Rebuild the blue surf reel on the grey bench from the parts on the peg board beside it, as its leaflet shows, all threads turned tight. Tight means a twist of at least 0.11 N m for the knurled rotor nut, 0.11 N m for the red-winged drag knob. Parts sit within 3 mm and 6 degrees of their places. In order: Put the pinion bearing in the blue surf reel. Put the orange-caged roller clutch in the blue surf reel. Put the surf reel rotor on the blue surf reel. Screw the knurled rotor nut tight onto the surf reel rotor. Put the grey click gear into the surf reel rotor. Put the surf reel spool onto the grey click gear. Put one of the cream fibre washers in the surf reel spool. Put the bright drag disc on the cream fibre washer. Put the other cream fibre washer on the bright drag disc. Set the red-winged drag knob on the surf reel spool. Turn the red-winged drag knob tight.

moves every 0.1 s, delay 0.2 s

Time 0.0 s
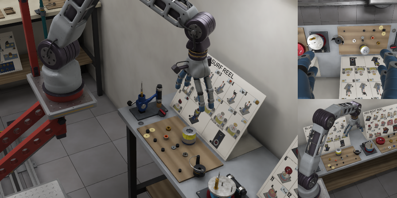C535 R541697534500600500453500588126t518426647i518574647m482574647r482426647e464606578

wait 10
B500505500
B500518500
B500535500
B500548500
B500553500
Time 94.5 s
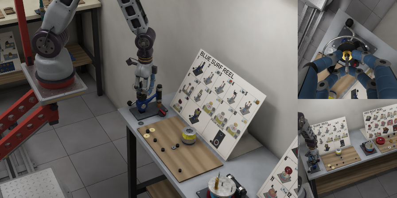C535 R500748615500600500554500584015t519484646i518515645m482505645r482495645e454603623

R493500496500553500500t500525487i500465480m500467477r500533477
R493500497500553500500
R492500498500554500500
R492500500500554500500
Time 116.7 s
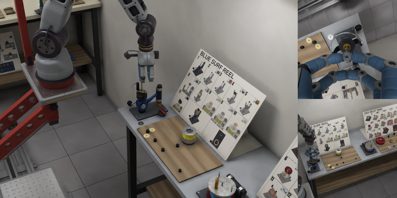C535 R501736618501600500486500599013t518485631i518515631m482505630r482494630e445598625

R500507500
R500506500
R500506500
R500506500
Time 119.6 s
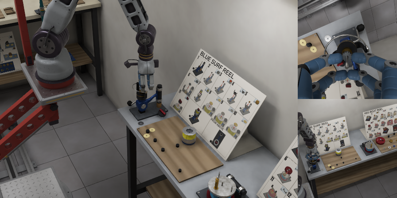C535 R500746618500600500486500599016t518484630i518516631m482507631r482492630e453602624

R500498500t500494500i500507500m500512500r500488500
R500493500t500496500i500505500m500512500
R500488500t500499500i500502500
R500484500t500502500i500499500
R500484500i500498500
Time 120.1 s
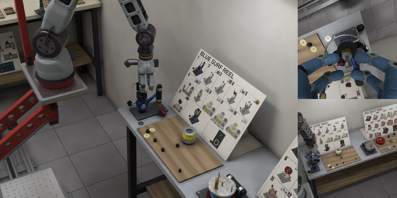C535 R500744618500600500486500599028t518478631i518522631m482518631r482482631e450601625

R500489500
hold
hold
hold
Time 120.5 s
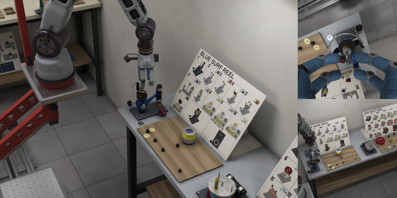C535 R500739618501600500486500599024t518480631i518520631m482520631r482480631e447599625

R502489498t500498500i500502500m500502500r500498500
R506480493t500495500i500505500m500505500r500495500
R518486480t500491501i500508500m500508500r500492500
R530503467500500501500t500490500i500510500m500511500r500490500
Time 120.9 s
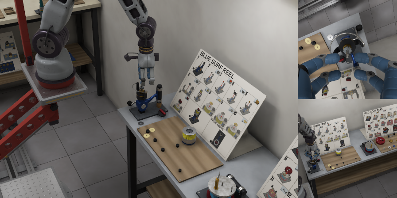C535 R501735617501600500486500599028t518478631i518522631m482522631r482478631e444598625

R536515459t500489505i500511505m500511505r500489505
R536519459t500489509i500512509m500512509r500488509
R537521459t500492509i500509509m500509509r500491509
R537522459
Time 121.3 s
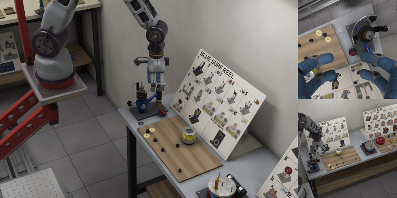C535 R514738602499600500486500599055t518464636i518535636m482535636r482465636e455604617

R537522459t500496503
R537521459500499499500t500500501
R537521459t500501499
R536521459t500503498
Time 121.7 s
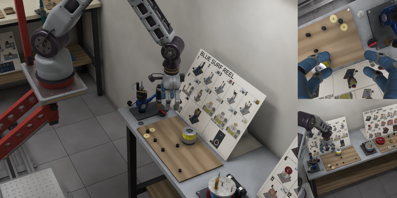C535 R529747585499600500486500599065t518459642i518540641m482540641r482460641e468616607

R534522462t500500499
R529521466
R519520478t500499501
R510518489
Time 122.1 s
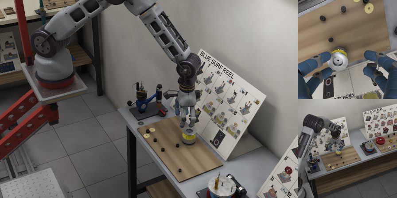C535 R542756570499600501485499599063t518461641i518540641m482540641r482460641e479630597

R504511497
hold
hold
hold
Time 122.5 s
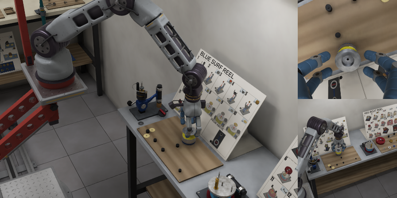C535 R545760567500600500485500599063t518460641i518540641m482540641r482460641e481635595

hold
R500508501
R500516502
R500519502
R499514501
R500508500
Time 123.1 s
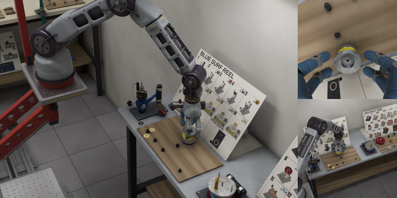C535 R545764567500600500485500599063t518460641i518540641m482540641r482460641e483638595

R500503500
hold
hold
Rt500504494i500496495m500496495r500504495
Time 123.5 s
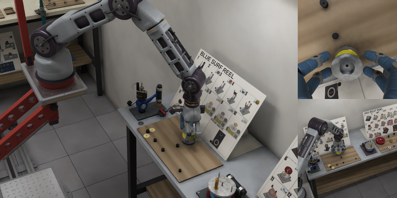C535 R545767567500600500485500599063t518460641i518540641m482540641r482460641e484639594

Rt500505492i500495493m500495493r500505493
Rt500504494i500495493m500495493r500505493
Ri500496494m500496494r500504494
Rt500501499i500495496m500495496r500505496
Rt500501499i500496498m500495498r500505498
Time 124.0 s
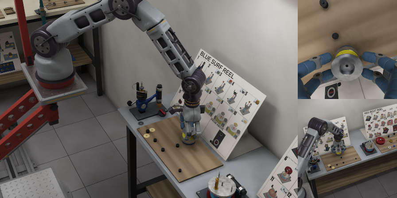C535 R545767567500600500485500599052t518465634i518533633m482534633r482467633e484639594

Rt500502497i500496499m500496499r500504499
Rt500503497i500495500m500496500r500505500
Rt500504498i500495500m500494500r500501500
Rt500504500i500500499m500500499
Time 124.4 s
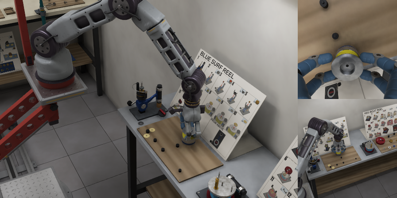C535 R545767567500600500485500599045t518468631i518529631m482529631r482471631e484639594

Rt500503500i500501499r500500499
Rt501500500i500496498m500496498r500505498
Rt500502499i500489497m500489497r500510497
Rt500506498i500485495m500484495r500514495
Rt500507497r500514495
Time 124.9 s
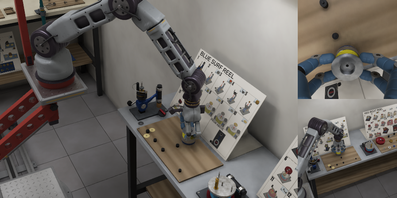C535 R545767567500600500485500599041t519470631i518528630m482528630r482471630e484639594

hold
Rm500488495
hold
hold
R497489502500499501500
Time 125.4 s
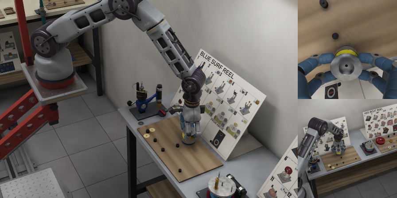C535 R545767567500600500485500599040t519470631i518526630m482526630r482471631e484639594

R493478506500498501500
R484469517500496500500
R474468527500495500500
R467466533500494500500
R466467534500493500500
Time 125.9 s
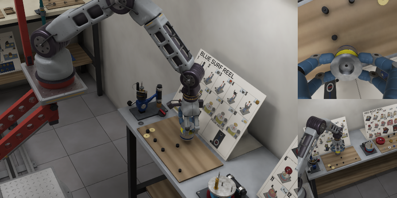C535 R541759572500600500482500598040t519470631i518526630m482526630r482471631e478628599

R466468535500493500500
R466468534500493501500
R466468534501493501500
R466468534501494501500
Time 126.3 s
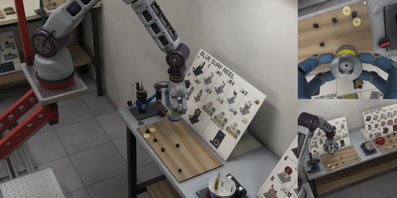C535 R527746586500600499473501596040t519470631i518526630m482526630r482471631e465613609

R466468534500494501500
R466468534500493501500
R466468534501493501500
R466469534501493500500
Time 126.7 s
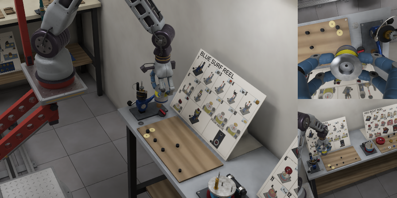C535 R513733600500600499464501593040t519470631i518526630m482526630r482471631e449601619

R468474532500494500500
R471483529500495501500
R481498520501497501500
R491510510501498501500
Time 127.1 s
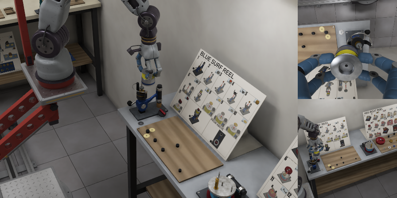C535 R500721613500600499456501590040t519470631i518526630m482526630r482471631e432593626

R498510502
hold
R500500500
hold
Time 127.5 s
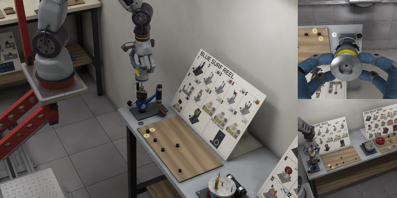C535 R496724617499600500453500588040t519470631i518526630m482526630r482471631e432593627

hold
R500508500
R499517501
R499521501
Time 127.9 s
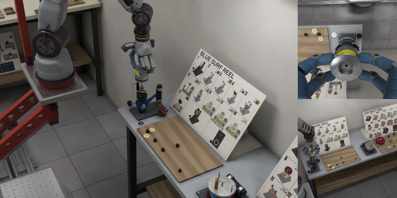C535 R496724617499600500453500588040t519470631i518526630m482526630r482471631e433594627

R499517500500500499500
R500511500
hold
hold
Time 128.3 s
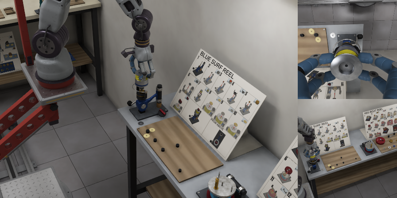C535 R496732617500600500453500588040t519470631i518526630m482526630r482471631e438596626

hold
R500500500
R500502500
R500504500t500508497i501488496m501488496r501515495
R500506500
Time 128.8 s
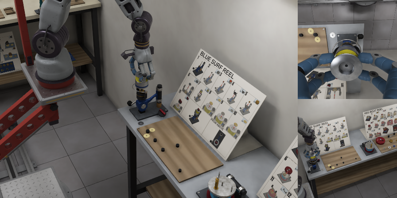C535 R496732617500600500453500588040t519470631i518526630m482526630r482471631e439596626

R499506500
R500506500
R500505500
R500505500
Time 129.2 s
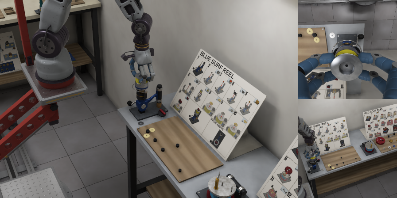C535 R496734617500600500453500588039t519471631i518526631m482526631r482472631e440596626

R499505500
R500506500
R500506500t500507496i501487495m501487495r501514494
R500506500i501487495m501487495r501514494
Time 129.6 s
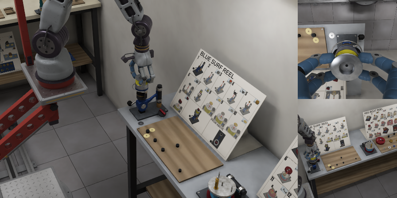C535 R496736617500600500453500588039t519471631i518526631m482526631r482472631e442597625

R499506500i501487495m501487495r501514494
R499506500i501487495m501487495r501514495
R500506500i501487495m501487495r501514495
R500506500t499507497i501487495m501487495r501514495
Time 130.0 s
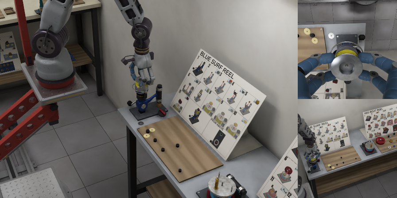C535 R496739617500600500453500588039t519471630i518526631m482526631r482472630e445598625

R500506500i501487495m501487495r501514495
R499505500i501487495m501487495r501514495
R500505500i501487495m501487495r501514495
Ri501487495m501487495r501514495
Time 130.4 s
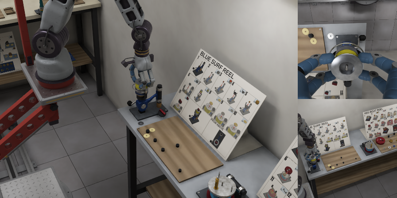C535 R496742617500600500453500588040t518471630i518527631m482526631r482472631e447599625

R500500500i501487495m501487495r501514495
Ri501487496m501487495r501514495
Ri501487495m501487495r501514495
Ri501487495m501487495r501514495
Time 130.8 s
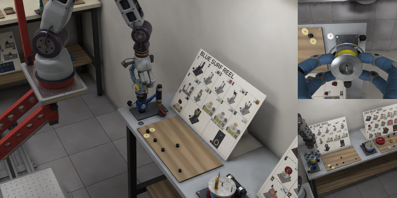C535 R496742617500600500453500588040t518470630i518526630m482526631r482472631e447599625

Ri501487495m501487495r501514495
Ri501487495m501487495r501514495
Rt500506497i501490496m501490496r501511496
Rt500502499i500496499m500496499r500504499
Rt500499500i500500501m500500501r500500501
Ri500501500m500501500r500499500
Rt500499500i500501500m500501500
R500500500t500499500i500501500m500501500r500499500
Rt500497500i500503500m500503500r500498500
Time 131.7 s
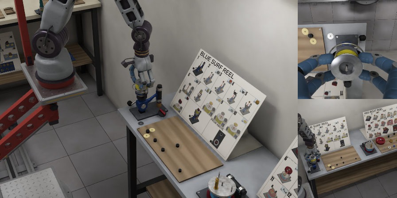C535 R496742618500600500453500588042t518469630i518528631m482527631r482470631e447599625

Rt500493505i500508504m500509503r500493505
R500498500t500495506i500510506m500510506r500490508
R500489500t500497505i500507505m500507505r500495505
R500480500t500500503i500502503m500502503
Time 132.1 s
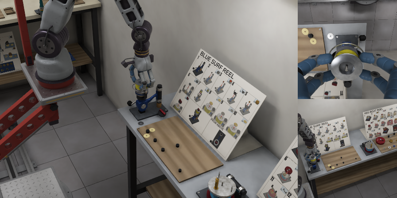C535 R496742617500600500453500588053t518464633i518533633m482533633r482466634e447599625

R500483500
R500493500r500501500
hold
hold
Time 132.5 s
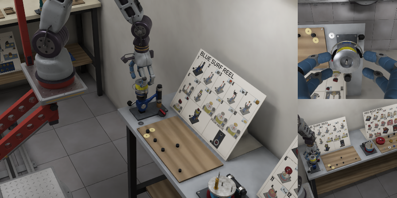C535 R496736618500600500453500588058t518463637i518537637m482537637r482462637e442597625

hold
R502491496t500503496i500497496m500497496r500504496
R505485490t500507493i500494493m500493493r500507493
R513492476500501500500t500509494i500491494m500491494r500509494
R520508463500502500500t500504500i500499500m500499500r500501500
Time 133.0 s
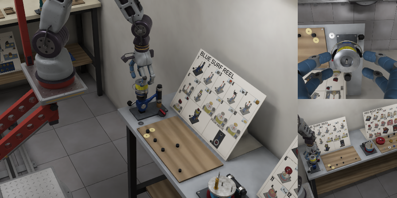C535 R496734617500600500453500588054t518465635i518535635m482535635r482465635e440596625

R524519455500502500500t500502501i500493498m500493498r500507498
R523523455500502500500t500495501i500497499m500497499r500503499
R522530460t500499498i500499499m500499499r500502499
R518538466499501500500t500501498i500499500m500499500r500501500
